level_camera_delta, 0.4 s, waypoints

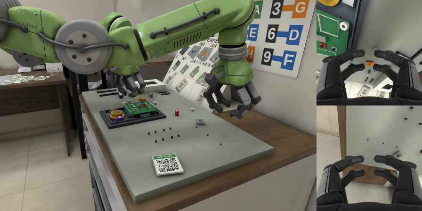R 191 219 515, 15 98 14, -67 0 74, 21, tips 18 -18 131, 18 18 131, -18 18 131, -18 -18 130. L -100 265 789, 14 98 14, -71 0 70, 19, tips 18 18 131, 18 -17 131, -18 -18 130, -18 17 131. Base. Camera 1184, 0 36 93, 100 -1 0

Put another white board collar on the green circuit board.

R500500500500500500501t500500500i500500500m500500501r500500500 L501512520501507500501t500500500i500499500m500499500r500501500 B500500500
